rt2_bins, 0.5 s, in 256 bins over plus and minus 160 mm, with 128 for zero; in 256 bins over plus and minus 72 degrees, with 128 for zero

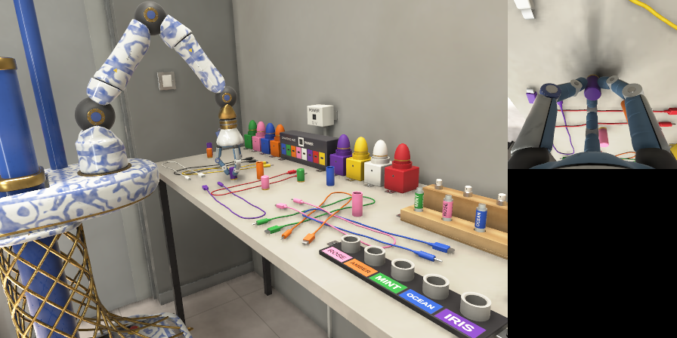R 455 -99 32, 0 -1 -100, 85 -53 1, 19, tips 0 -17 147, 16 8 147, -15 8 147. Base. Camera -88 -1195 360, 48 84 -26, 86 -51 -7

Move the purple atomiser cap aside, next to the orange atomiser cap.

0 129 134 154 128 128 128 248 128 129 128 128 127 127 128 128 128 128 128 128
